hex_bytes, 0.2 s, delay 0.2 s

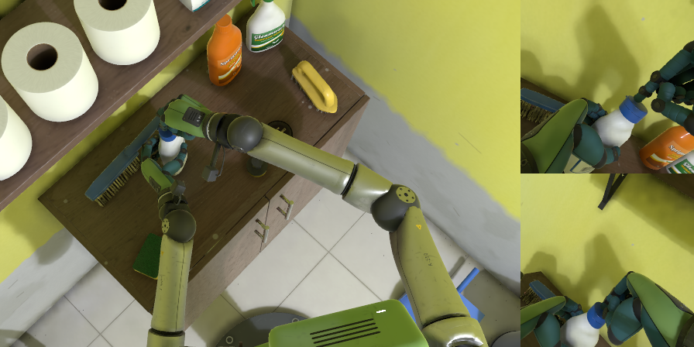R -164 1226 510, -43 88 19, -79 -47 38, 0, tips 22 44 80, 17 49 125, 6 43 74, -10 40 66, -22 38 59. L -165 1322 510, 32 34 88, 94 1 -34, 42, tips 15 -17 125, 21 -74 125, 4 -74 126, -13 -74 121, -28 -71 110. Camera 1451, 3 95 31, 100 -4 0

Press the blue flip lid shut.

7F97EB661800800800FFF8008008008008008008008008008008008008008008008007FD804800800800B888017C97FF80080D8028008117FD800800800800800800
